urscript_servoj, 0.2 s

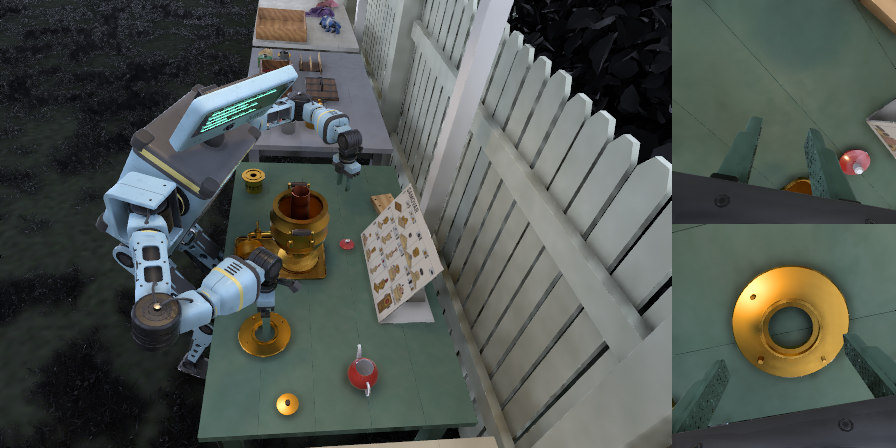R joints 119 62 -100 130 -99 82 49, 395 -258 112, 1 0 -100, 36 -93 1, 104. L joints 109 69 -80 110 86 -91 -85, 471 379 152, 0 0 -100, 82 -57 0, 40. Torso joints 350. Base. Camera 689 -960 1155, -13 73 -67, 96 25 9
servoj([2.0736, 1.0743, -1.7441, 2.2717, -1.7313, 1.4258, 0.8467]) # right
rq_move(14) # right
servoj([1.9105, 1.2127, -1.3918, 1.9159, 1.5023, -1.5876, -1.4829]) # left
rq_move(163) # left
set_torso([0.350])
set_base([0.000, 0.000, 0.0000])

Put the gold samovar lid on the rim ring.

servoj([2.0155, 1.0893, -1.7784, 2.2544, -1.8020, 1.3686, 0.8106]) # right
